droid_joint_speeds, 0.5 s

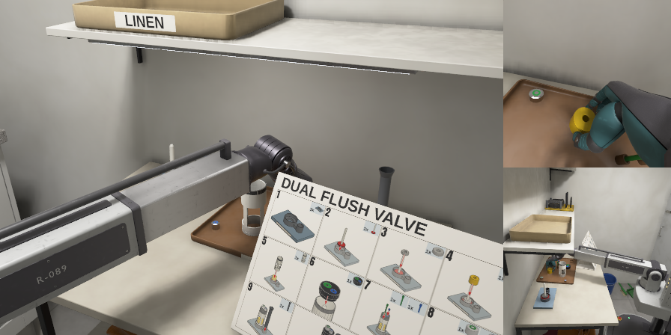R joints -3 91 232 11 -53 4, 873 102 33, 1 24 -97, 100 -1 1, 25, tips 15 15 122, 15 74 123, 6 36 87, -8 31 78, -18 32 70. Torso joints 508. Base. Camera 119 -657 661, 57 69 -44, 76 -65 -1

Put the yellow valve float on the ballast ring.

[0.00, 0.00, 0.000, 0.00, 0.00, 0.00, 0.93, 0.002, 0.026, -0.004, 0.004, -0.028, -0.003, 0.000, -0.005, -0.009, 0.000, -0.001, -0.009, 0.005, -0.004, -0.011, 0.000, 0.000, 0.000, 0.000]
